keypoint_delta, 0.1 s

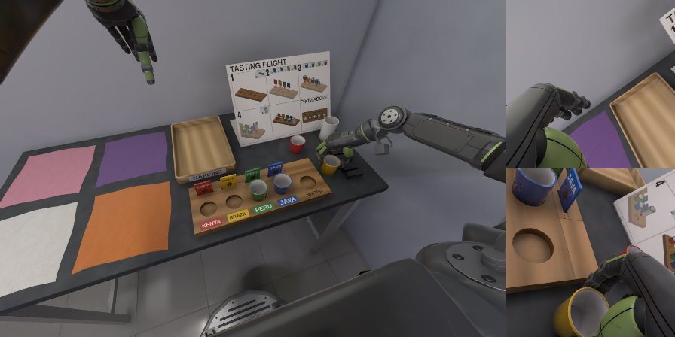R 270 500 448, 1 100 0, -92 1 39, 48, tips 15 13 125, 24 76 125, 6 76 125, -10 40 59, -21 40 53. L -226 180 443, 0 100 0, 31 0 -95, 96, tips 15 12 123, 21 -106 124, 4 -106 125, -13 -107 122, -28 -104 102. Base. Head -18 50. Camera 552, 0 77 64, 100 0 0

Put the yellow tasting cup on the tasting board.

R501498499486501506513501495t501512499i500495500m500493498r499501498l500500499 L500500500 B500500500
